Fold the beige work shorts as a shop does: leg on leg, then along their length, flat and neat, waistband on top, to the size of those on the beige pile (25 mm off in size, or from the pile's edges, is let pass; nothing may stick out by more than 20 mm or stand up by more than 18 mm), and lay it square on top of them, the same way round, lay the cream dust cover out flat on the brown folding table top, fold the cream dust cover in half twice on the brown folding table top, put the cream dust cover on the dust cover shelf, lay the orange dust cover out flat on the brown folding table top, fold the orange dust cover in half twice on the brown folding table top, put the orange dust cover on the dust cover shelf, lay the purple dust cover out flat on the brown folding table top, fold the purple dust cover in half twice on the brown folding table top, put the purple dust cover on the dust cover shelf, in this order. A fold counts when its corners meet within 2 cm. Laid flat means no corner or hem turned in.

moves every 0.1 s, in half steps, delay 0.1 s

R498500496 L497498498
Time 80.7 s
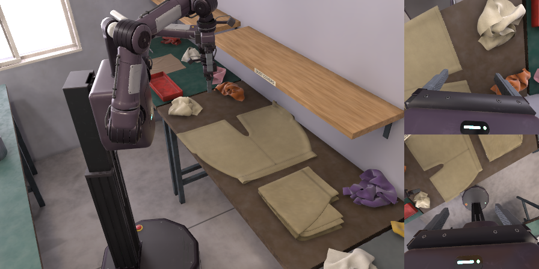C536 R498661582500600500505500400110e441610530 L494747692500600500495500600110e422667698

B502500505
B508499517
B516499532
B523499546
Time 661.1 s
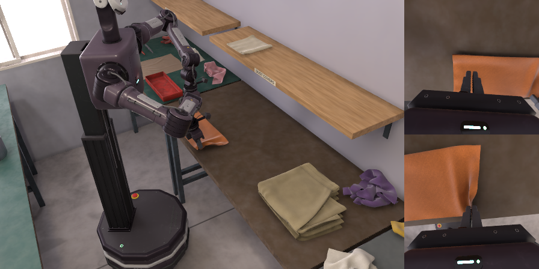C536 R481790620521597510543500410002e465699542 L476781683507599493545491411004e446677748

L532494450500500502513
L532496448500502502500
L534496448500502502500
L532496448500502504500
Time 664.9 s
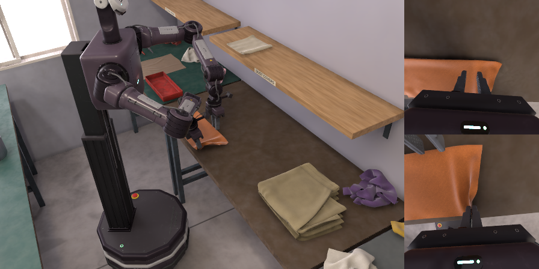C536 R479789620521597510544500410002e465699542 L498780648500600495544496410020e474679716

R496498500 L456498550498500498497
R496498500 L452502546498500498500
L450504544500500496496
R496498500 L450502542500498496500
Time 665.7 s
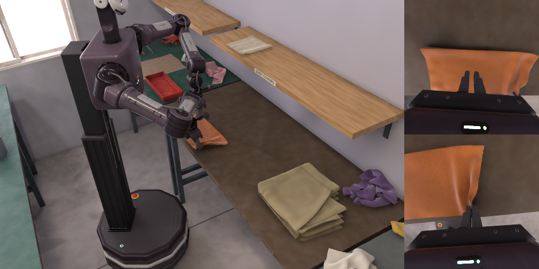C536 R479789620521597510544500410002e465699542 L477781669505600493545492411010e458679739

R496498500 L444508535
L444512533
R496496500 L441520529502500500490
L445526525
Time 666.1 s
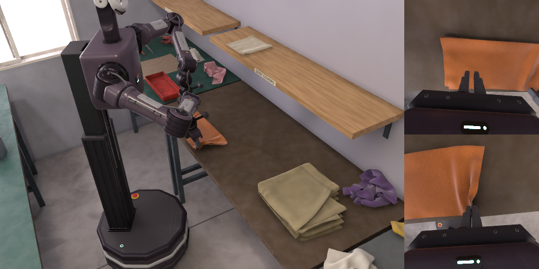C536 R478789621521597510544500410002e465699543 L465783677506600494545492411010e448680746

R498498500 L449532521502500500500
L463526514504500502500
L476518507
L488512501
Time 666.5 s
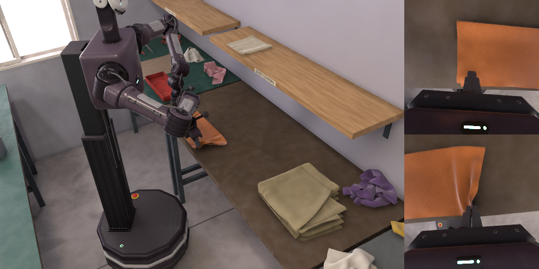C536 R478788621521597510543500410002e465699543 L455789681506600496545494411000e444683749

L496510500
L498512500
L498514500
L498510498
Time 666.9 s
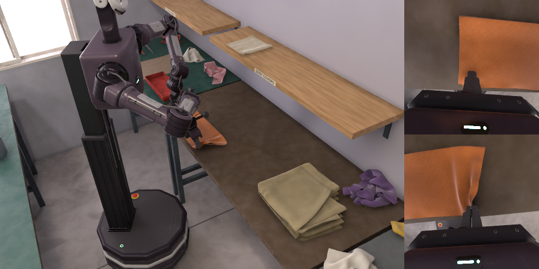C536 R478788621521597510543500410002e465699543 L455793681506600496545494411000e444684748

L498506498
L500502500
L500500504500502500500
L500500506500504500500
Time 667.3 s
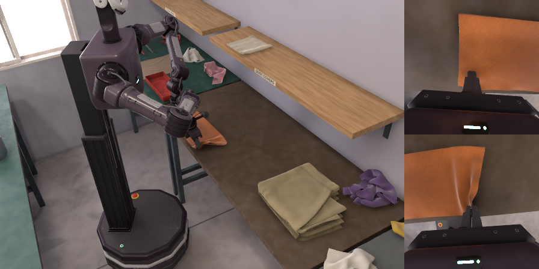C536 R478788621521597510544500410002e465699543 L455794681505600496545494411000e444684748

L500500508
L500500508500504498500
L500500510e484502507
L500500510502504500500e488504507
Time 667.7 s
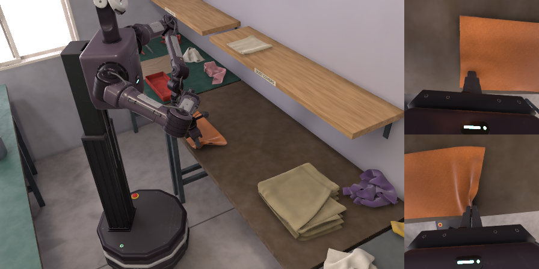C536 R478788621521597510544500410002e465699543 L455794683506600496542494410000e441684750

L502500510502504500500
L502500508500504500500
L502500508
L500500506500502498500
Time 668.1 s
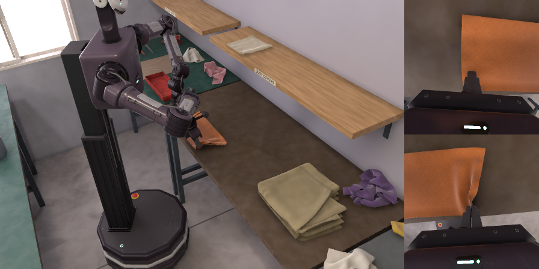C536 R478788621521597510544500410002e465699543 L456794685505600496540494408000e439684751

L498500504
hold
R498498498 L498500500
hold
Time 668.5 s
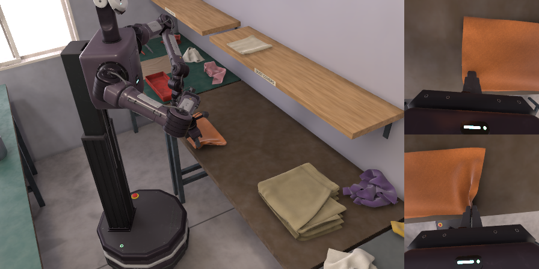C536 R478788621521597510544500410002e465699543 L456794686506600496539494408000e438683751

hold
L498494500
L498488500
L500480496
L502474496
L506474498
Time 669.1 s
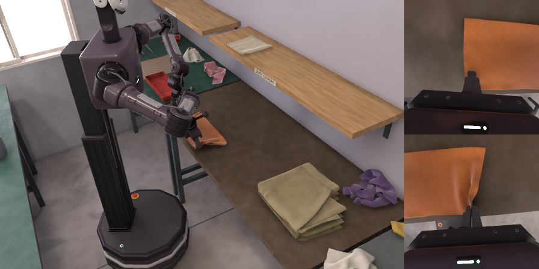C536 R478788621521597510544500410002e465698543 L456791686506600496539494408000e437682752

L512476497
L516478497
L518480497
L520484497
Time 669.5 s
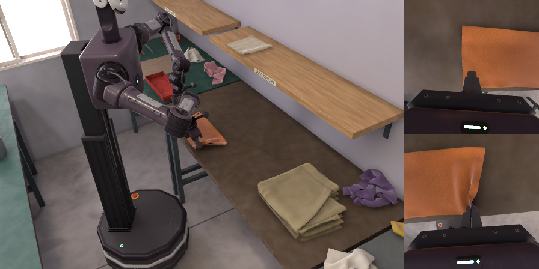C536 R478788621521597510544500410002e465698543 L459786686506600496539494408000e437681752

L520486497
L516490495
L510494496
hold
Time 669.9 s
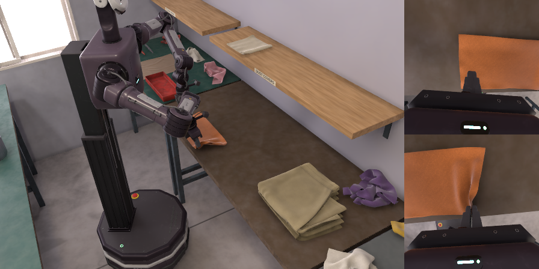C536 R478788621521597510544500410002e465698543 L464783685506600496539494408000e439680751

L500498498
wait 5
L498498496
hold
hold
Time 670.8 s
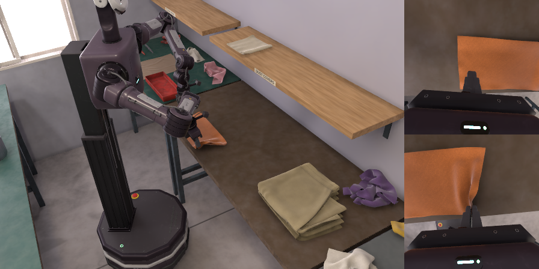C536 R478788621521597510544500410002e465698543 L464783685506600496539494408000e439680751

hold
L510496490
L523492479500498500514
L536488468500496500508
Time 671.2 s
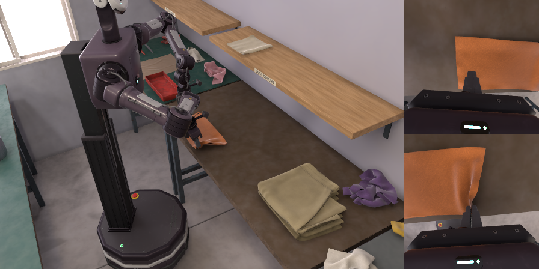C536 R478788621521597510544500410002e465698543 L467782683506600496540494408000e443680749

L546486460500496502511e558496467
L550488456e562494461
L548490452500498500516
L546494450498498500500
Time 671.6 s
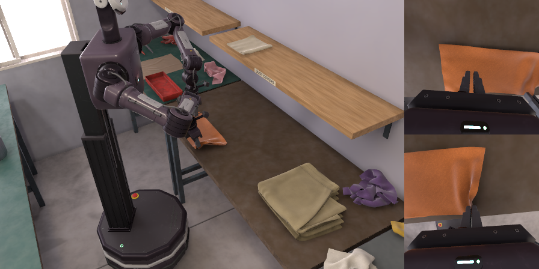C536 R478788621521597510543500410002e465699543 L478780673505600496542494409014e455680741

L544496448498500502506
L542498448500502504500
L542498448500502502511
L541500446498502502500
